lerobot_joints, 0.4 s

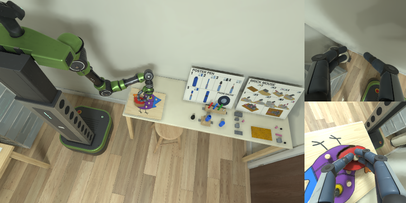R joints 64 10 98 -36 -106 -162, 159 -576 835, -42 46 -78, 32 88 34, 4, tips 0 -12 146, 12 7 145, -12 13 147. L joints 39 -18 131 34 -90 63, 408 409 871, 48 43 -77, 36 -89 -27, 39, tips 0 29 145, 12 -27 146, -12 -27 146. Torso joints 589. Base. Camera -540 -765 2176, 46 6 -88, 20 -98 4
{"right_j1.pos": 63.7, "right_j2.pos": 9.9, "right_j3.pos": 97.6, "right_j4.pos": -36.4, "right_j5.pos": -106.4, "right_j6.pos": -162.2, "right_grip.pos": 3, "right_thumb_x.pos": 0.0, "right_thumb_y.pos": -11.5, "right_thumb_z.pos": 145.5, "right_index_x.pos": 11.5, "right_index_y.pos": 6.6, "right_index_z.pos": 145.5, "right_middle_x.pos": -11.5, "right_middle_y.pos": 12.6, "right_middle_z.pos": 146.8, "left_j1.pos": 38.7, "left_j2.pos": -18.0, "left_j3.pos": 131.1, "left_j4.pos": 34.4, "left_j5.pos": -90.5, "left_j6.pos": 62.6, "left_grip.pos": 31, "left_thumb_x.pos": 0.0, "left_thumb_y.pos": 28.9, "left_thumb_z.pos": 145.1, "left_index_x.pos": 11.5, "left_index_y.pos": -27.5, "left_index_z.pos": 146.4, "left_middle_x.pos": -11.5, "left_middle_y.pos": -27.5, "left_middle_z.pos": 146.4, "t1.pos": 588.7, "forward.pos": 0.0, "left.pos": 0.0, "turn_left.pos": 0.0}

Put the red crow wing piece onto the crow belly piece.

{"right_j1.pos": 64.2, "right_j2.pos": 7.6, "right_j3.pos": 97.1, "right_j4.pos": -35.6, "right_j5.pos": -101.2, "right_j6.pos": -164.2, "right_grip.pos": 0, "right_thumb_x.pos": 0.0, "right_thumb_y.pos": -8.4, "right_thumb_z.pos": 144.5, "right_index_x.pos": 11.5, "right_index_y.pos": 6.9, "right_index_z.pos": 145.6, "right_middle_x.pos": -11.5, "right_middle_y.pos": 6.9, "right_middle_z.pos": 144.7, "left_j1.pos": 38.7, "left_j2.pos": -18.0, "left_j3.pos": 131.1, "left_j4.pos": 34.4, "left_j5.pos": -90.5, "left_j6.pos": 62.6, "left_grip.pos": 31, "left_thumb_x.pos": 0.0, "left_thumb_y.pos": 29.0, "left_thumb_z.pos": 145.1, "left_index_x.pos": 11.5, "left_index_y.pos": -27.5, "left_index_z.pos": 146.4, "left_middle_x.pos": -11.5, "left_middle_y.pos": -27.5, "left_middle_z.pos": 146.4, "t1.pos": 588.7, "forward.pos": 0.0, "left.pos": 0.0, "turn_left.pos": 0.0}
